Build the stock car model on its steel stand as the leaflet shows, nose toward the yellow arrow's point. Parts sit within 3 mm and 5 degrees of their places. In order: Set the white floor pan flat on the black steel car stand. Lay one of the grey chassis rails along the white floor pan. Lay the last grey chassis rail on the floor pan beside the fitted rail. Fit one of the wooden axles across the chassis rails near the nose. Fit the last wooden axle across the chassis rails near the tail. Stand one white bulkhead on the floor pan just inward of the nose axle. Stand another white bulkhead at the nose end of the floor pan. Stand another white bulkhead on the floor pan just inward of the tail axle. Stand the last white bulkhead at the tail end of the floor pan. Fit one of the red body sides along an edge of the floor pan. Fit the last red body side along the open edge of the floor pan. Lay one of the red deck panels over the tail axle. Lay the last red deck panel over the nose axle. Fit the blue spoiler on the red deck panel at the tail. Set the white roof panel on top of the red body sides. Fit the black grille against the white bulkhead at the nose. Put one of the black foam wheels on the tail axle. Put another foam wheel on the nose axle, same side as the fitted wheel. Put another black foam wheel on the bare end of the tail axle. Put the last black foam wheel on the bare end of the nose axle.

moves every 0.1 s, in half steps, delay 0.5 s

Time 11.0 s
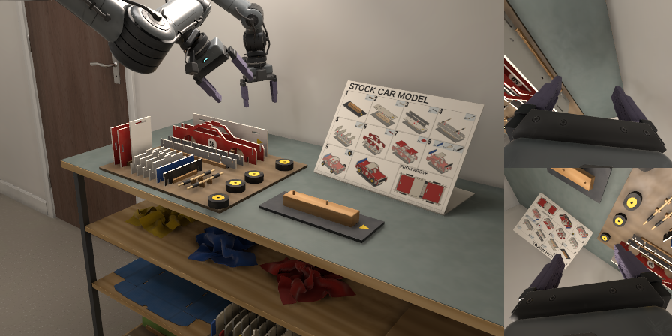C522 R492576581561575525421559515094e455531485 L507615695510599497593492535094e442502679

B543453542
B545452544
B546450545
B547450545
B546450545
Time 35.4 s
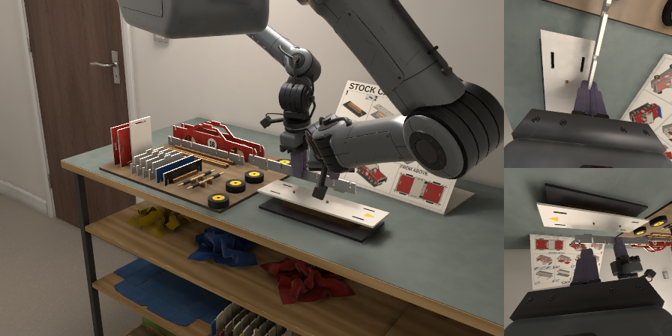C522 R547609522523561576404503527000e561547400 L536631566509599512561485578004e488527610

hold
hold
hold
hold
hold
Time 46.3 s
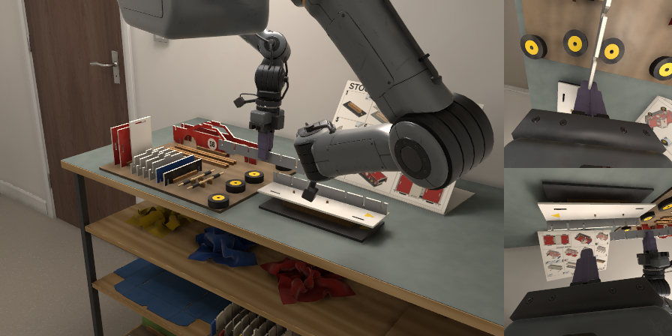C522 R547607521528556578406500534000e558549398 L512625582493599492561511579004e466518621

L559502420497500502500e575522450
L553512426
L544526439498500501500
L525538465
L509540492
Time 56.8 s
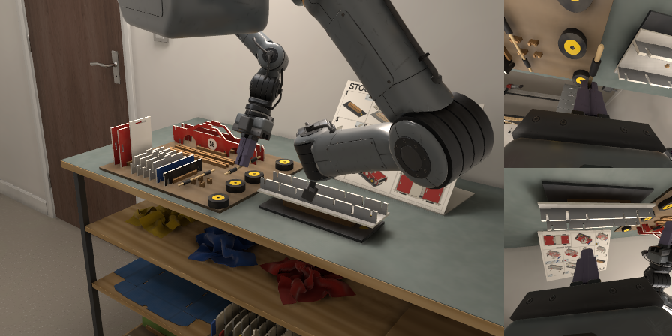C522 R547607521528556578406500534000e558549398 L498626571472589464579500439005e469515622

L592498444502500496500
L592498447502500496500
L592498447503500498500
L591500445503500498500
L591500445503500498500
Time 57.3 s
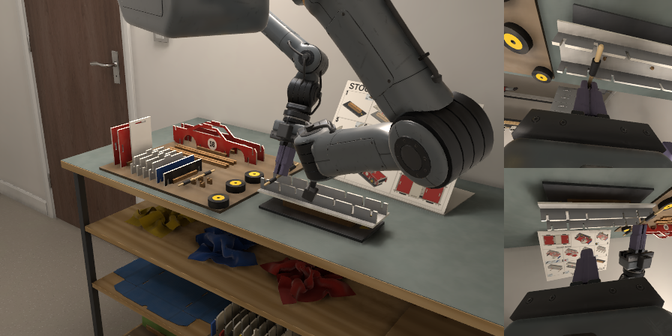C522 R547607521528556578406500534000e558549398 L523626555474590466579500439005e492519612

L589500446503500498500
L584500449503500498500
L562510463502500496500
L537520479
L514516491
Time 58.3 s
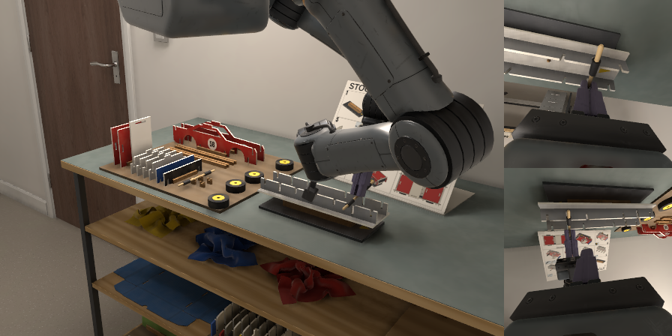C522 R547607521528556578406500534000e558549398 L563628530477593470579500439005e522524577

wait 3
L498508501
L497514502
L497514499
L500512500
L502508503
L503504505499500503500
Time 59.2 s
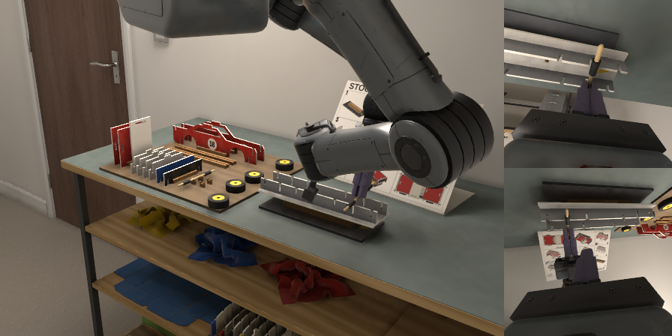C522 R547607521528556578406500534000e558549398 L563629531477593470579499439005e522524576

L502504503491500508500
L500506500482500513500
L499510498486500511500
L501512497492500505500
L499514498495500503500
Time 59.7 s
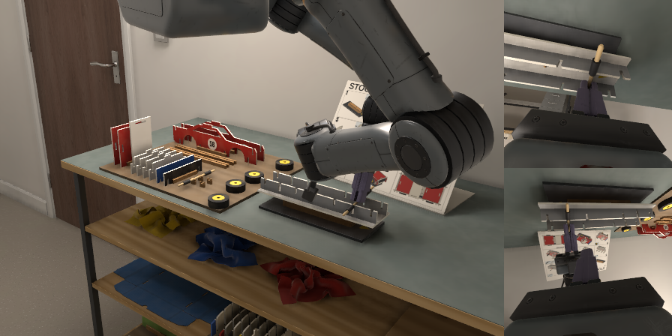C522 R547607521528556578406500534000e558549398 L563632531477592470579500439005e522525574

L499514498498500501500
L502512499
L500508500
hold
hold
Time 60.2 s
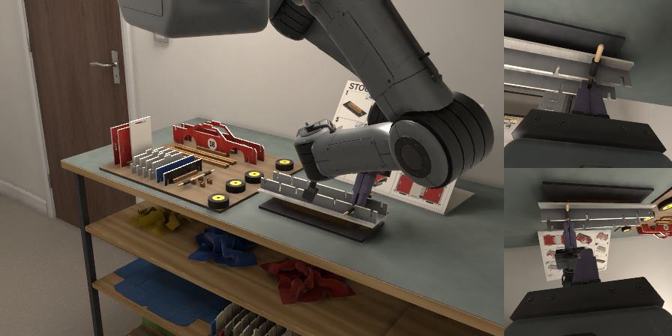C522 R547607521528556578406500534000e558549398 L563635531469586460579500439005e525528562

hold
hold
L500500500500500500513
hold
hold
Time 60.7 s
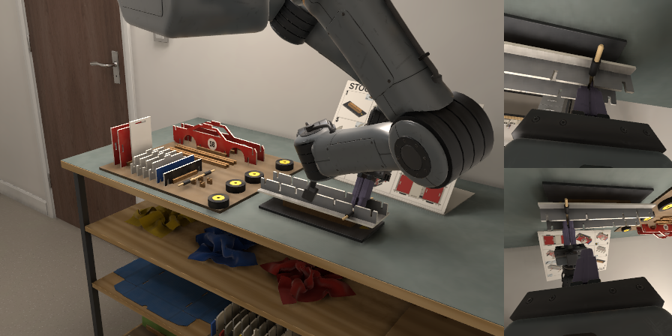C522 R547607521528556578406500534000e558549398 L563636531469586460579500439005e525529560

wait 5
L500474500
L495448503
L474446523
L446460534e456480613
L423480546e442488610
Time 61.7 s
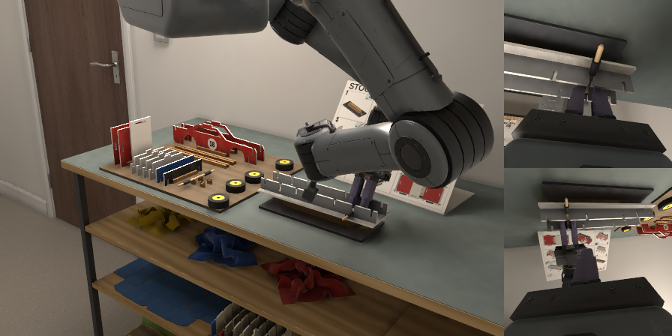C522 R547607521528556578406500534000e558549398 L563636531469586460579500439018e525529560

L412496551
L408500553
L410500552
L408502553
L408504553
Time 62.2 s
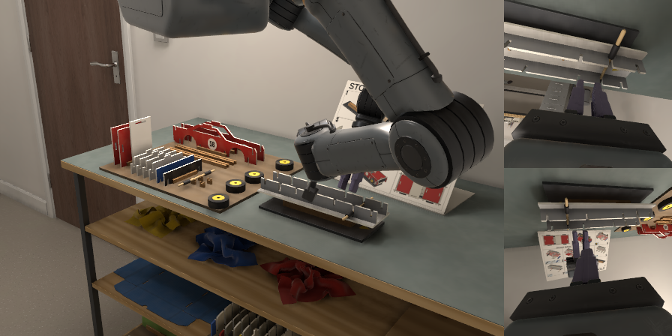C522 R547607521528556578406500534000e558549398 L552625538470587461579500439018e516524587

L409502555
L412502556
L409502555
L409502555e426476537
L409502555
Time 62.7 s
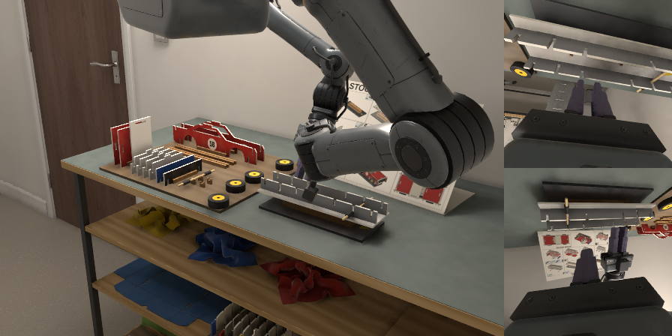C522 R547607521528556578406500534000e558549398 L527626554470587460579500439018e495523608

L411502554
L408502553
L411502554
L412502556
L409502555
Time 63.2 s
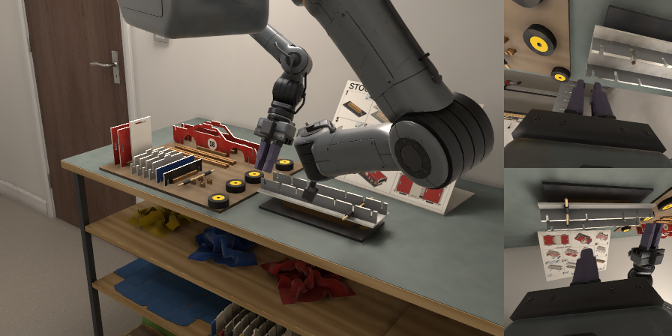C522 R547607521528556578406500534000e558549398 L502626570470587460579500439018e473517620

L409502555
L413504553
L425518545
L438534537
L466544521
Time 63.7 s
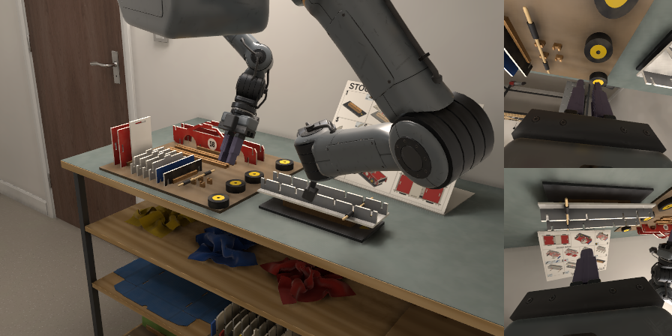C522 R547607521528556578406500534000e558549398 L477627585469586460579500439018e451511625

L492544505e525520498
L502528499
hold
hold
hold
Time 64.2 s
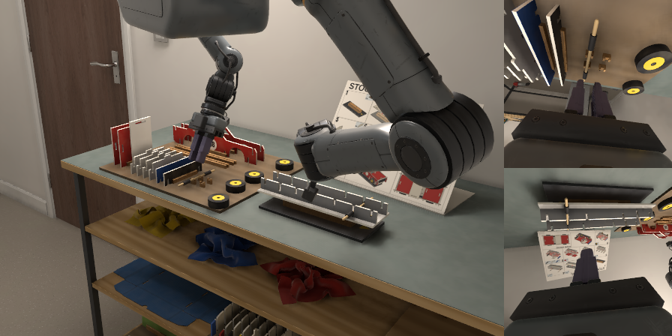C522 R547607521528556578406500534000e558549398 L459633597469586460579500439018e441510624

hold
L501516502
L499530503502500499500
L499534498
L498528501
L499516503
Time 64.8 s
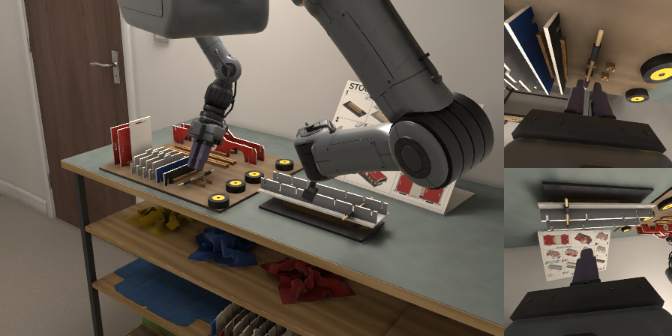C522 R547607521528556578406500534000e558549398 L459637597469586460579500439018e444512624

L498506501
hold
L502500499500500500482
hold
hold
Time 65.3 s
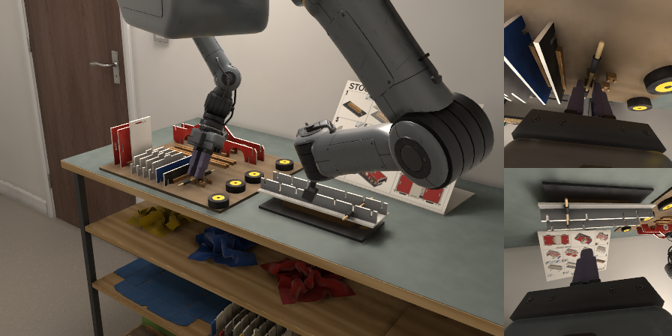C522 R547607521528556578406500534000e558549398 L459644597470587461579500439018e448516623

hold
hold
hold
hold
hold
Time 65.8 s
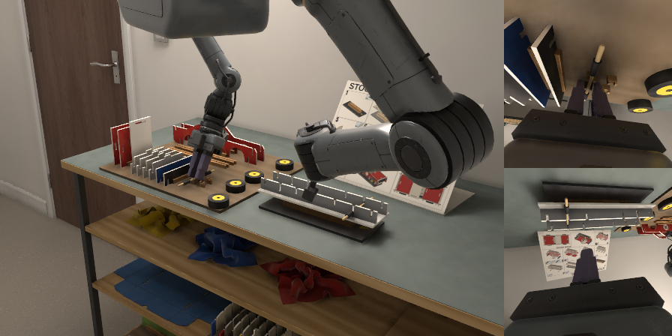C522 R547607521528556578406500534000e558549398 L459644597470587461579500439012e448517623

L500472500
L503444498
L525436487502500499500
L553444471502500499500
L578464458503500498500
L591484452503500498500
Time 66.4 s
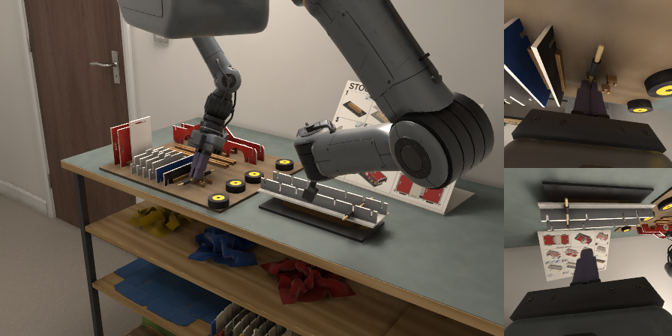C522 R547607520528556578406500534000e558549398 L459642597470587461579500439005e446515623

L596492449505500497500
L596492449505500497500e569516497
L594492450505500497500e574514493
L594492450504500495500
L594490450504500495500
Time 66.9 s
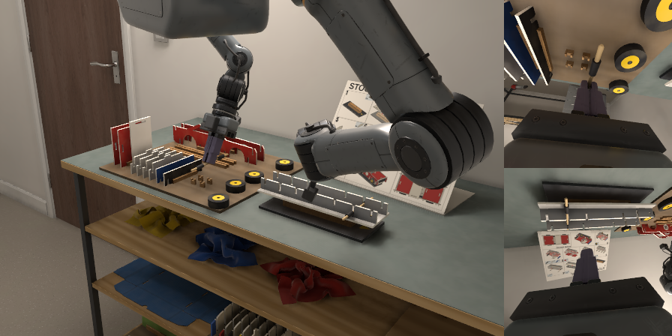C522 R547607521528556578406500534000e558549398 L475630588471589463579500439005e449511625

L594490450505500497500
L592492451505500497500
L587494454
L564506467503500498500
L539516480
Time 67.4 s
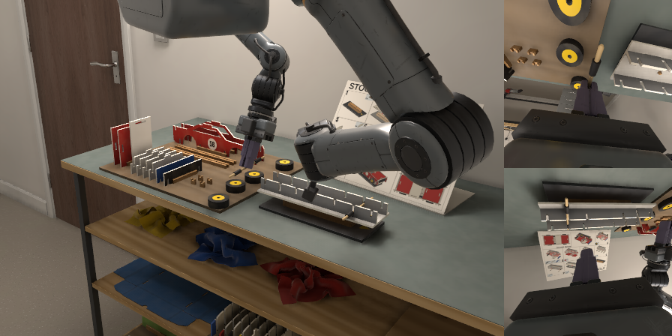C522 R547607521528556578406500534000e558549398 L501627574475591467579500439005e468516622

L516514492
L506504498
L500500500
hold
hold
